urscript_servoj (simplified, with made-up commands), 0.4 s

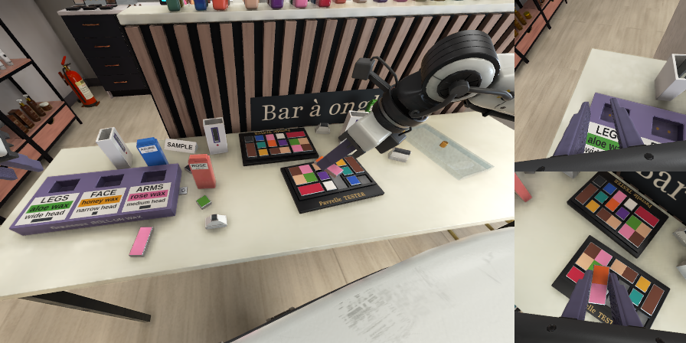R joints 91 87 -79 136 -93 78 30, 389 -303 103, 39 13 -91, 34 -94 0, 28. L joints 103 64 -100 107 -116 69 60, 591 352 117, 60 12 -79, 20 -98 0, 35. Torso joints 262. Base. Camera 143 -28 429, 62 -24 -74, -35 -94 0
right: servoj([1.5948, 1.5264, -1.3741, 2.3806, -1.6227, 1.3585, 0.5301])
right: rq_move(199)
left: servoj([1.7996, 1.1102, -1.7431, 1.8659, -2.0286, 1.2057, 1.0506])
left: rq_move(185)
set_torso([0.262])
set_base([0.000, 0.000, 0.0000])

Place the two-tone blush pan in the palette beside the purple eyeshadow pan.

right: servoj([1.5304, 1.5907, -1.4057, 2.3940, -1.7749, 1.3602, 0.7883])
right: rq_move(207)
